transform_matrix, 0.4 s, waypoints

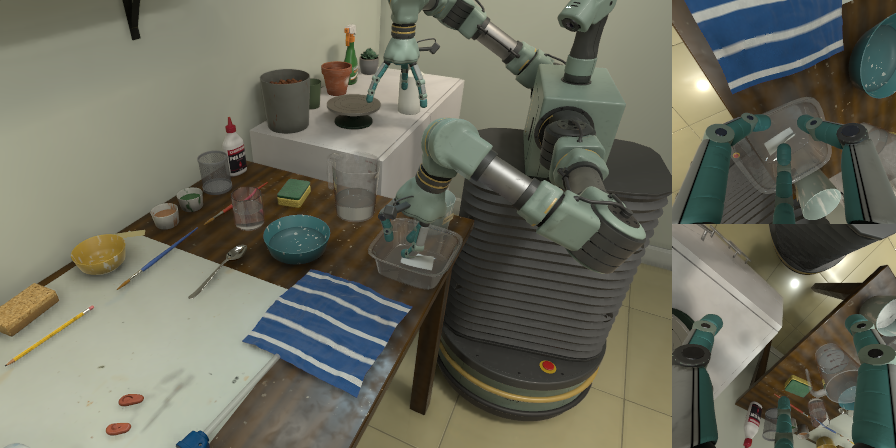R 450 46 243, 0 0 -100, 0 100 0, 142, tips 0 -82 147, 71 41 147, -71 41 147. L 345 523 118, 28 -7 -96, 96 -3 28, 36, tips 0 26 147, 22 -13 147, -22 -13 146. Camera 246 1282 679, 25 -79 -57, -96 -29 -1
right matrix: -1.000 0.001 -0.001 0.450 0.001 1.000 -0.001 0.046 0.001 -0.001 -1.000 0.243; gripper: 0.142; thumb: 0.000 -0.082 0.147; index: 0.071 0.041 0.147; middle: -0.071 0.041 0.147
left matrix: 0.047 0.959 0.278 0.345 0.997 -0.028 -0.071 0.523 -0.060 0.280 -0.958 0.118; gripper: 0.036; thumb: 0.000 0.026 0.147; index: 0.022 -0.013 0.147; middle: -0.022 -0.013 0.146

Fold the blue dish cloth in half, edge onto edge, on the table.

right matrix: -1.000 0.001 -0.002 0.450 0.001 1.000 -0.002 0.046 0.002 -0.002 -1.000 0.243
left matrix: 0.168 0.830 0.532 0.360 0.985 -0.119 -0.126 0.633 -0.041 0.545 -0.837 0.100; thumb: 0.000 0.026 0.146; middle: -0.023 -0.013 0.147
